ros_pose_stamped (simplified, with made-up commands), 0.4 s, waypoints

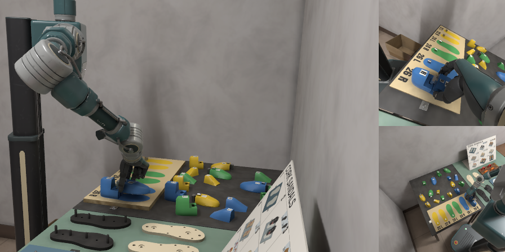R 259 -240 59, -22 10 -97, 40 92 0, 48, tips 15 14 124, 24 75 125, 7 80 125, -10 42 56, -22 41 51. Base. Camera 260 -1413 511, 17 96 -21, 99 -16 4
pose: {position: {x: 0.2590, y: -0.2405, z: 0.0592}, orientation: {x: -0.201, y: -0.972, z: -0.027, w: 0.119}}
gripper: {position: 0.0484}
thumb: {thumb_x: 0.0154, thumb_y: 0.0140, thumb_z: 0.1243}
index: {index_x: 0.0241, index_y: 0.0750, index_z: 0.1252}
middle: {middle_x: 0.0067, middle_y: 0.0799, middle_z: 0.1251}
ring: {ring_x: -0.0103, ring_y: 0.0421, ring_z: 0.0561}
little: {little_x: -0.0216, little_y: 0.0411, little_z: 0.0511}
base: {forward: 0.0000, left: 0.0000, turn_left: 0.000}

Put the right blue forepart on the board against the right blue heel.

pose: {position: {x: 0.2584, y: -0.2408, z: 0.0580}, orientation: {x: -0.201, y: -0.972, z: -0.026, w: 0.119}}
gripper: {position: 0.0335}
thumb: {thumb_x: 0.0191, thumb_y: 0.0441, thumb_z: 0.1173}
index: {index_x: 0.0227, index_y: 0.0601, index_z: 0.1222}
middle: {middle_x: 0.0062, middle_y: 0.0648, middle_z: 0.1211}
ring: {ring_x: -0.0105, ring_y: 0.0421, ring_z: 0.0559}
little: {little_x: -0.0215, little_y: 0.0419, little_z: 0.0512}
base: {forward: -0.0002, left: -0.0001, turn_left: 0.000}
